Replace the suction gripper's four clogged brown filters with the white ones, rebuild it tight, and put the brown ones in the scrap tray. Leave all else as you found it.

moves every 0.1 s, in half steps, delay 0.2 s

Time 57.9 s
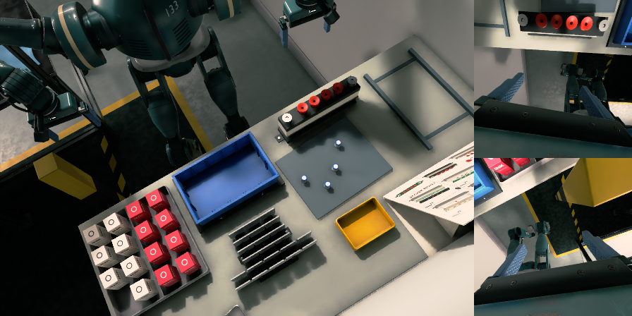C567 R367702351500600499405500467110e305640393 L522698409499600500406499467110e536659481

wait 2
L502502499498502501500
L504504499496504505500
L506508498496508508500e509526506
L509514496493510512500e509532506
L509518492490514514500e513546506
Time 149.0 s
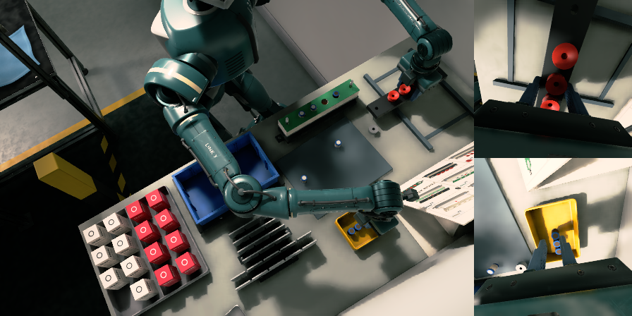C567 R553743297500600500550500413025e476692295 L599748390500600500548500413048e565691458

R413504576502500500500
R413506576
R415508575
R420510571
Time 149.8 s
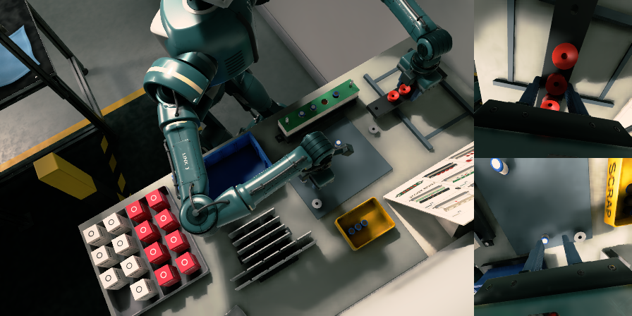C567 R521744325501600499550499413036e455694288 L598748390500600500548500413048e565690458

R498502502502500500500
R500500500
hold
hold
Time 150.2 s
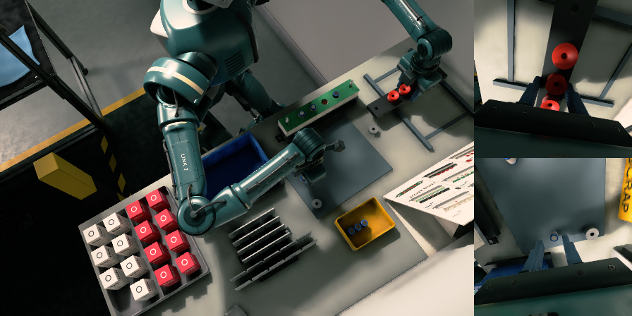C567 R519746327500600500550500413036e455694288 L598748390500600500548500413048e565690458

hold
R500516498
R503530496
R503532496e500502500
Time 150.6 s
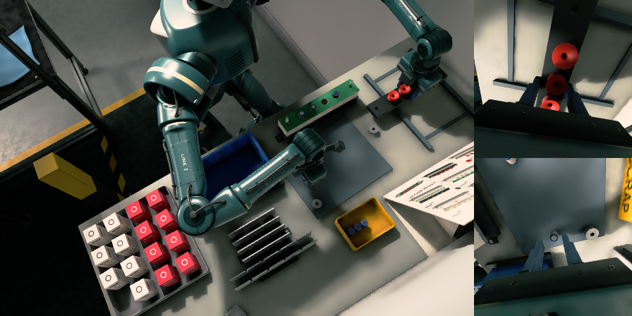C567 R519747327500600500550500413036e455695288 L598748390500600500548500413048e565690458

R500522498e500498500
R500510500e498504500
Re498504500
hold
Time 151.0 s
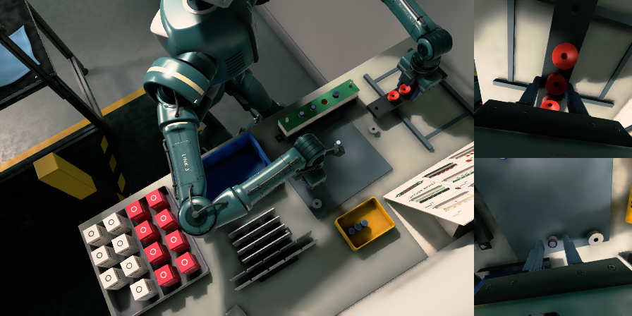C567 R519752326500600500550500413036e455696288 L598748390500600500548500413048e565690458

R500498500500500500464
hold
hold
R500500500
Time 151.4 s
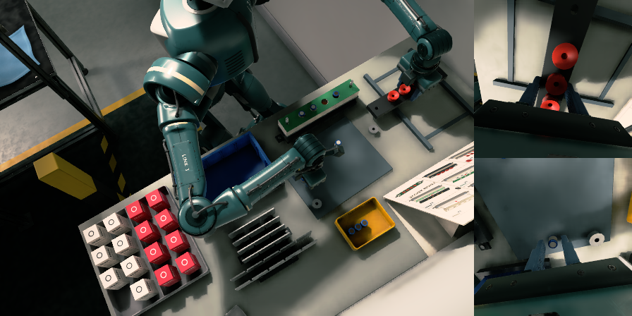C567 R519752326500600500550500413028e455696288 L598748390500600500548500413048e565690458

hold
hold
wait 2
R506476520
R514452542
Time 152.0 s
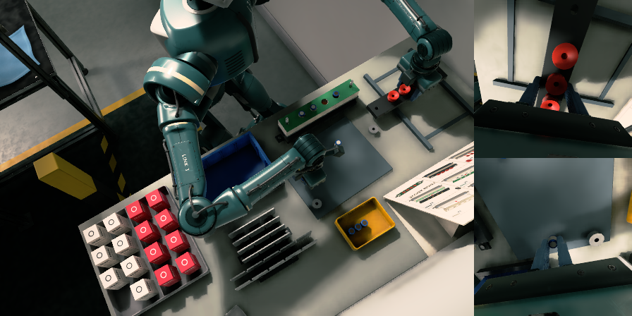C567 R519752326500600500549500413016e455696288 L598748390500600500548500413048e565690458

R521448566
R526456583
R530460592
R532460594e588478540
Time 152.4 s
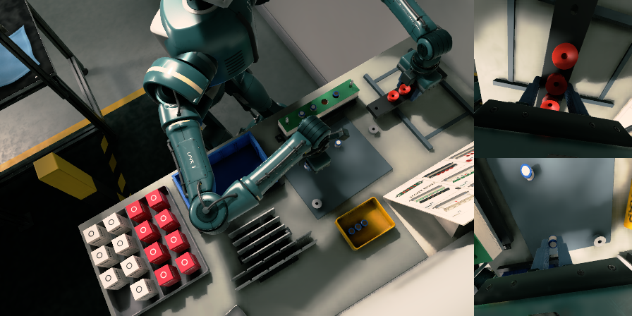C567 R523742339500600500550500413016e466693291 L598748390500600500548500413048e565690458

R530462594
R530462594
R530462594
R532464594
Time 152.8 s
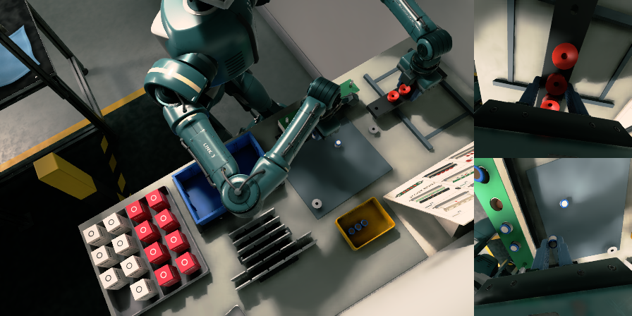C567 R529735357500600500550500413016e480690298 L598748390500600500548500413048e565691458

R531476590
R526490581
R516512552
R505526524
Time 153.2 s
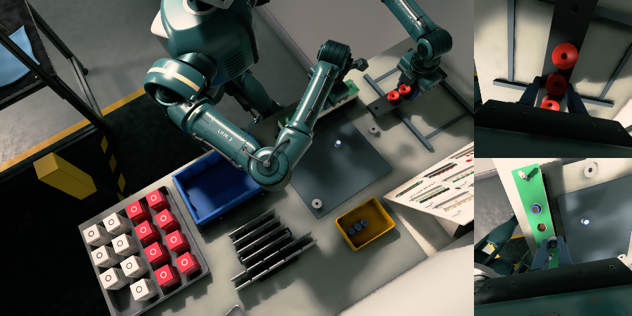C567 R536728377500600500550500413016e496686311 L598748390500600500548500413048e565690458

R501522504
hold
hold
hold
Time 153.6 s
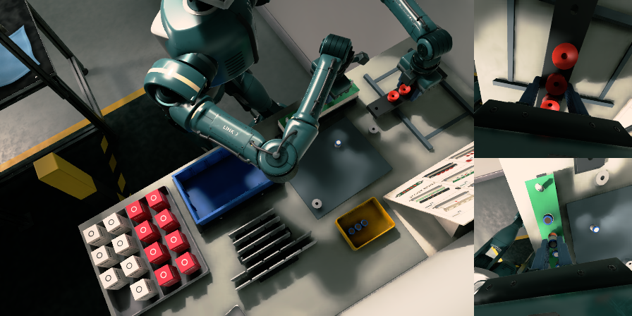C567 R537732381500600500550500413016e501688317 L598748390500600500548500413048e565691458

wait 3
R500512500
R498522500
R498526500
R498522500
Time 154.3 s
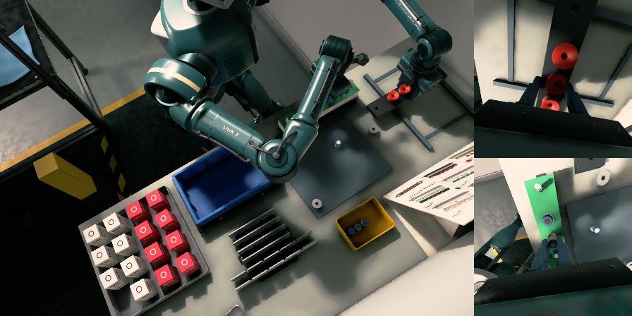C567 R537734381500600500550500413016e501689317 L598748390500600500548500413048e565691458

R500514500
hold
hold
R500502500500500500513
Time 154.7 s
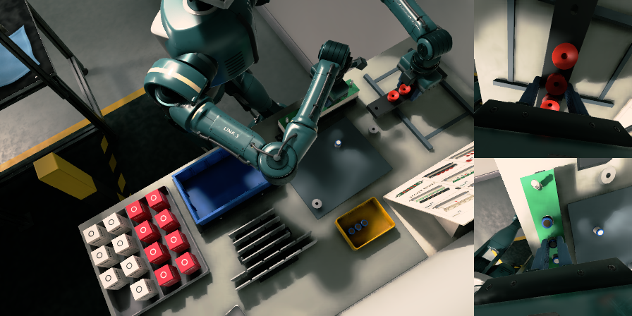C567 R537737381500600500550500413016e500691316 L598747390500600500548500413048e565690458

hold
hold
hold
hold
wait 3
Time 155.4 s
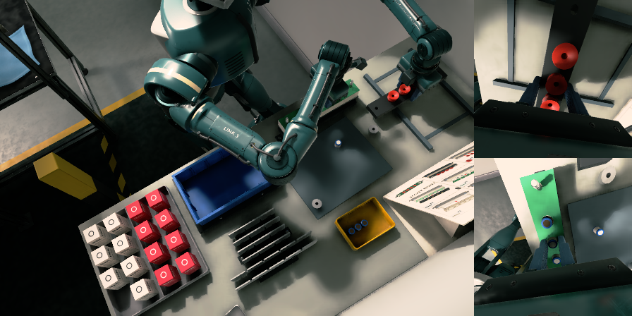C567 R537737381500600500550500413026e500691316 L598748390500600500548500413048e565691458

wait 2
R509480506
R522464513e514474519
R538476522e522476533
R546504526
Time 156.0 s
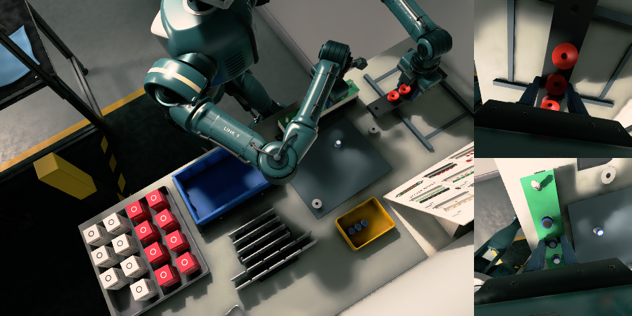C567 R539735382500600500550500413029e502688318 L598748390500600500548500413048e565690458

R531524517
R513526507
R502516500
R500506500
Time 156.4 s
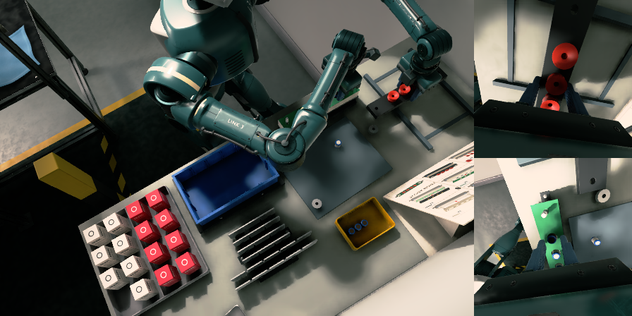C567 R546736386500600500550500413029e505689324 L599748390500600500548500413048e565690458

hold
R498500500500500500471
hold
hold
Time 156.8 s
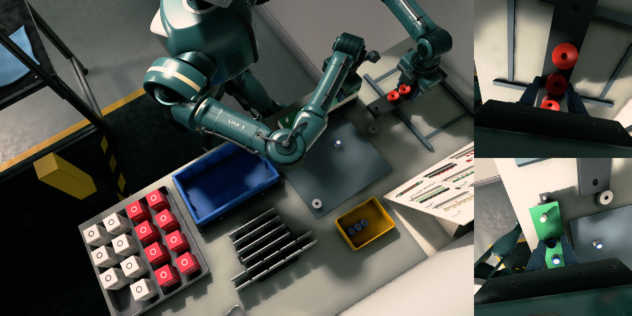C567 R546737386500600500550500413029e505689324 L598748390500600500548500413048e565690458

R500500500
hold
hold
R500480498
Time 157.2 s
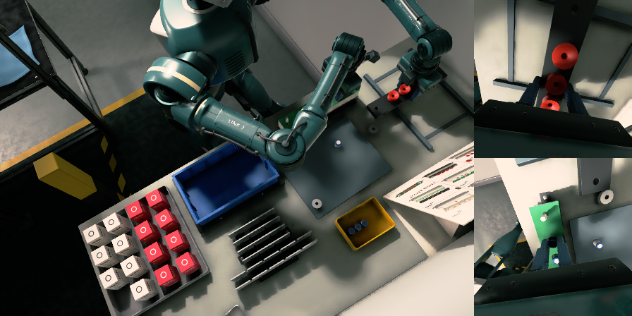C567 R546737386500600500550500413016e505689324 L598748390500600500548500413048e565690458

R499462494
R495454466
R491462435
R486484409
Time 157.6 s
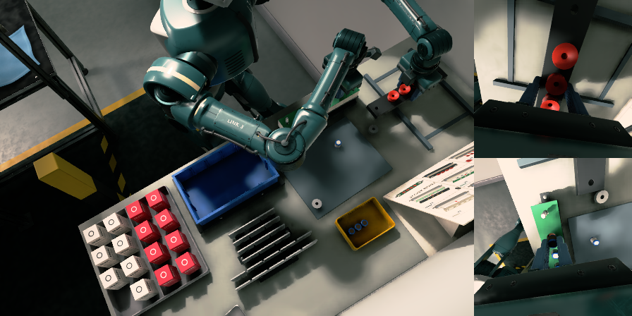C567 R546731383500600500550500413016e504686322 L598748390500600500548500413048e565690458

R488504400
R491516392
R498518391
R504518391e446504452
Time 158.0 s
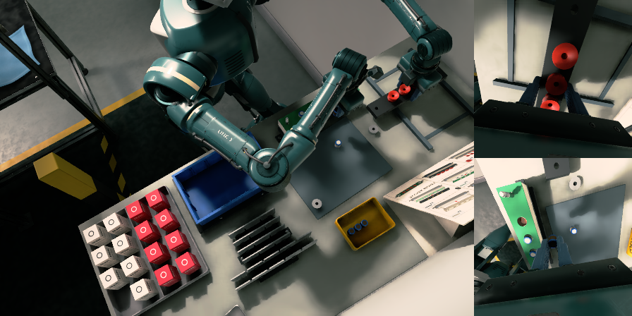C567 R543730363500600501550500413016e493688308 L598748390500600500548500413048e565690458

R508518391
R514518393498502500500
R520518394
R526518395
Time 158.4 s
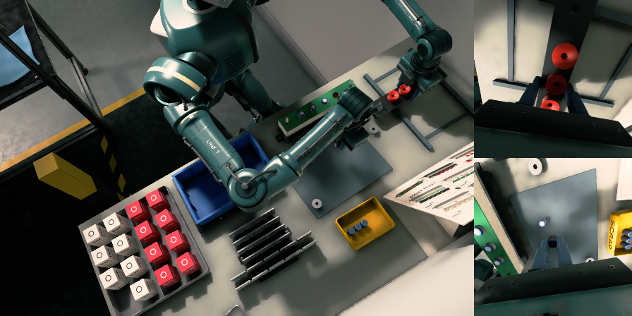C567 R545734339500600500549500413016e482689299 L598748390500600500548500413048e565690458

R532518394
R537518397
R543516401498500500500
R546516405
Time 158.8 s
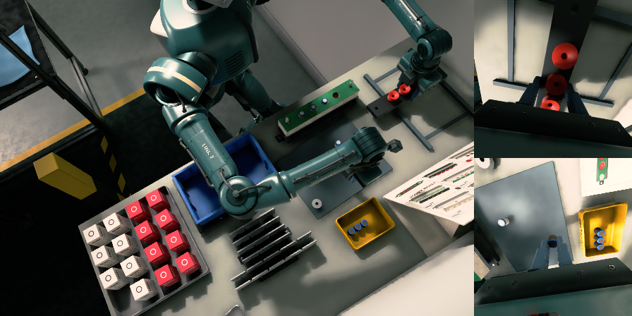C567 R551738317500600501549501413016e479691297 L598748390500600500548500413048e565690458

R544516413
R536512432
R526508454
R515502478
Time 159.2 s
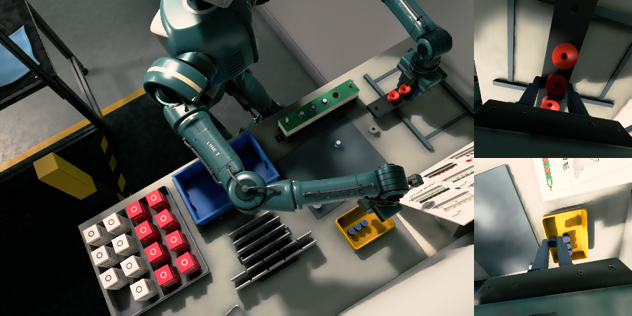C567 R559741298499600501549501413016e485692301 L598748390500600500548500413048e565690458

R506500493
hold
hold
hold
hold
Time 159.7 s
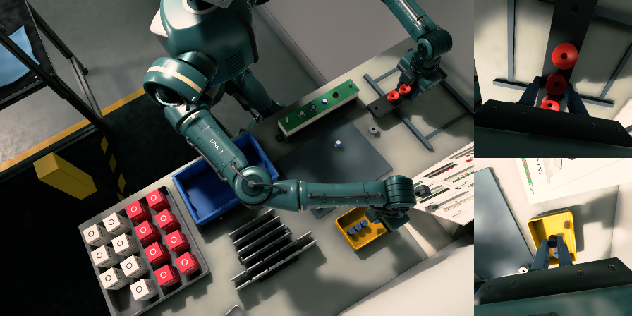C567 R561742295500600500549500413016e487692303 L598748390500600500548500413048e565690458

hold
R504526503e504504503
R505550503
R504552503
R500538500500500500510
R500520500500500500509
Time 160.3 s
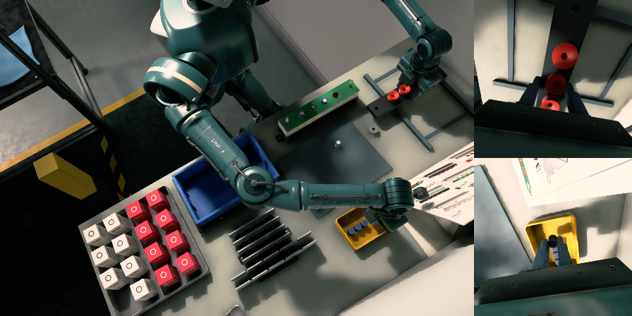C567 R562748296500600500549500413016e487693303 L598748390500600500548500413048e565690458

hold
hold
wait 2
R498470500
R494442507500500500511
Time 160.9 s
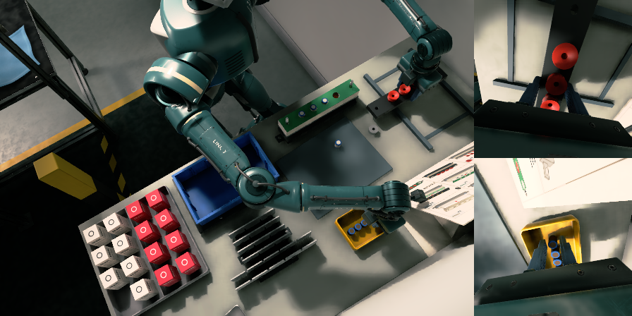C567 R562752296500600500549500413025e488696304 L598748390500600500548500413048e565690458

R473442531
R450462557
R437482577e446494464
R437496589e455498472
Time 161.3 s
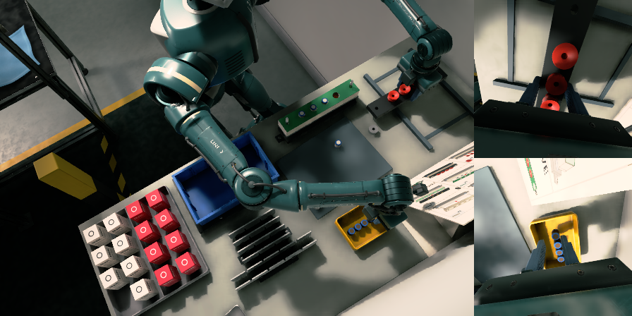C567 R558743300500600500549500413036e482692299 L599748390500600500548500413048e565690458

R445504599e473504484
R456506605e495508497
R471502610502500500500e516504509
R485504613e531504519
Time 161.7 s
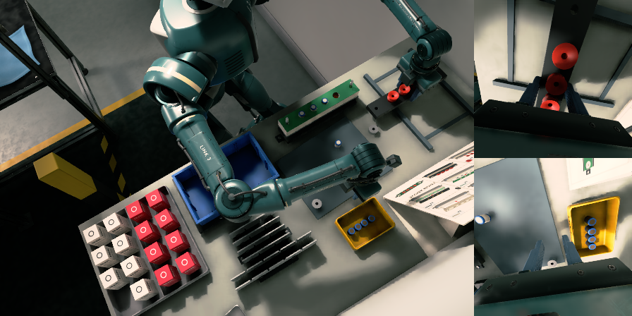C567 R546741319500600499549499413036e476692295 L598748390500600500548500413048e565690458

R500506610e547504530
R509508606
R511514584
R509520557
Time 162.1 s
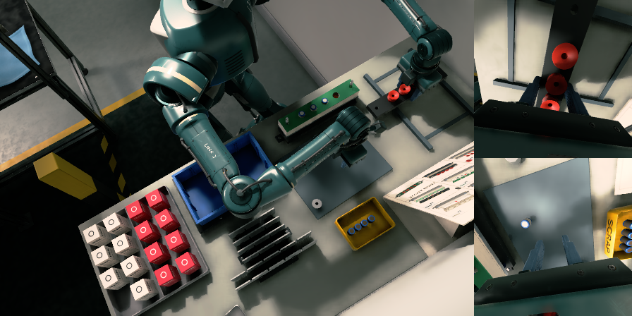C567 R544742340500600499549499413036e482693299 L598747390500600500548500413048e565690458

R505516527
R502506509
hold
R500500500
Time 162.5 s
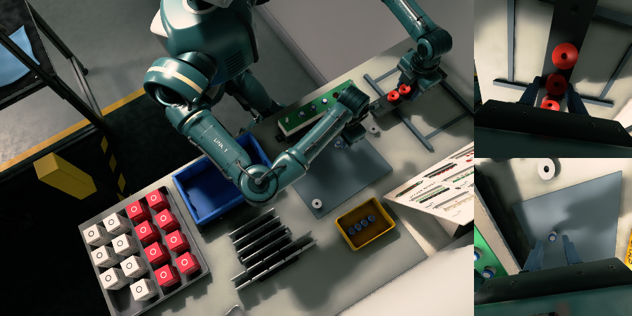C567 R546746353500600499549500413036e489695305 L598748390500600500548500413048e565690458

hold
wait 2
R498512500
R498526500
R498530500
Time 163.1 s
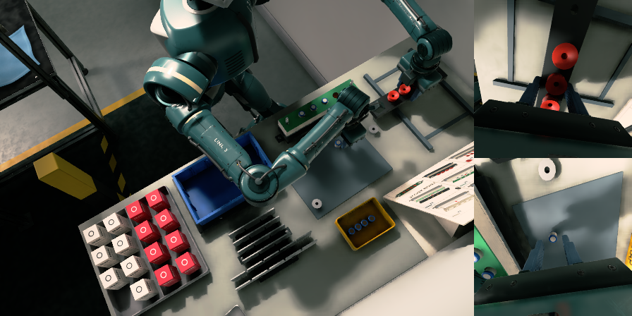C567 R546746353500600500549500413036e489695305 L598748390500600500548500413048e565690458

R498524500
hold
R500504500
hold
